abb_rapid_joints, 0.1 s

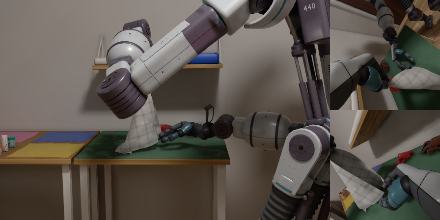R joints -2 7 -20 109 -10 -19 89, 568 18 812, 52 78 -34, 83 -56 1, 32, tips 21 31 154, 30 84 155, 5 84 155. L joints 48 39 -36 121 72 -76 -89, 606 63 1037, 66 -23 -72, 55 79 26, 0, tips 19 -51 154, 30 -65 156, 5 -63 155. Torso joints 541. Base. Camera -784 1398 1202, 69 -71 -14, -72 -70 -1
T_ROB_R: MoveAbsJ [-1.6,6.7,-20.1,108.7,-10.4,-18.6,89.1], vmax, fine, tool0;
T_ROB_R: g_MoveTo 32.5;
T_ROB_R: Set_thumb [21.4,31.3,153.7];
T_ROB_R: Set_index [29.9,84.5,154.8];
T_ROB_R: Set_middle [5.4,84.0,154.9];
T_ROB_L: MoveAbsJ [48.2,39.3,-36.3,120.5,72.3,-75.8,-89.1], vmax, fine, tool0;
T_ROB_L: g_MoveTo 0.0;
T_ROB_L: Set_thumb [18.9,-51.0,153.8];
T_ROB_L: Set_index [29.8,-65.2,155.7];
T_ROB_L: Set_middle [5.1,-63.0,155.0];
Set_torso [540.6];
Set_base [0.0,0.0,0.0];

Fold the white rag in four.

T_ROB_R: MoveAbsJ [-1.3,6.5,-20.2,108.4,-10.4,-18.7,89.0], vmax, fine, tool0;
T_ROB_R: g_MoveTo 32.6;
T_ROB_R: Set_thumb [21.3,31.5,153.7];
T_ROB_R: Set_index [29.9,84.7,154.8];
T_ROB_R: Set_middle [5.4,84.0,155.0];
T_ROB_L: Set_thumb [23.2,-72.8,145.9];
T_ROB_L: Set_index [29.1,-50.2,149.5];
T_ROB_L: Set_middle [6.6,-55.4,151.0];
Set_base [0.0,0.1,0.0];
